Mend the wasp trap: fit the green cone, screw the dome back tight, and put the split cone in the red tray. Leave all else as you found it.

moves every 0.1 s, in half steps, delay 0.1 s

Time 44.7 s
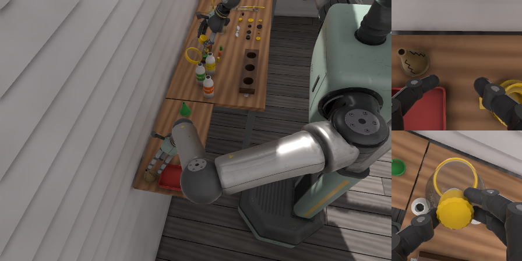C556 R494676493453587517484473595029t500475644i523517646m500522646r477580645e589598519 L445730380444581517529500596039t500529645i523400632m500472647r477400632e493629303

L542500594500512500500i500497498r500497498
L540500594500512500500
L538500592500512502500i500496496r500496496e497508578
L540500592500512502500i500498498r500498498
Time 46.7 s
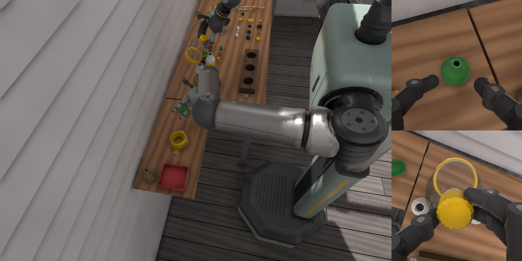C556 R494676493453587517484473595029t500475644i523517646m500522646r477580645e589598519 L472731446451580533556500583039t500529645i523398629m500472647r477398629e498637355

L478534512t500494500
L478534514t500497499m500503499
L480530512t500494498i500503502m500508497r500503502
L487526507t500498499i500499500m500502499r500499500
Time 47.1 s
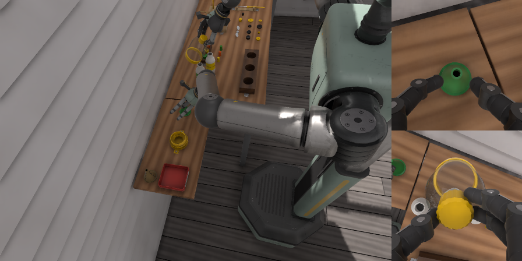C556 R494676493453587517484473595029t500475644i523517646m500522646r477580645e589598519 L467738449451580533556500583029t500524645i523398629m500477647r477398629e500641359

L493512503t500496499i500501501m500506499r500501501
Lt500495499i500504504m500507499r500504504
Li500506505m500507498r500506505
Lt500502501i500499499m500496502r500499499
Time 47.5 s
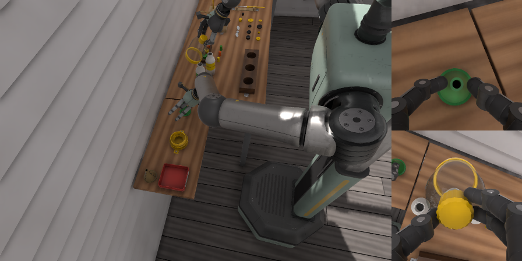C556 R494676493453587517484473595029t500475644i523517646m500522646r477580645e589598519 L465742451451580533556500583019t500520644i523399630m500483645r477399630e502643361

hold
hold
L504498497t500498501m500502501
L506500497t500496500m500505500
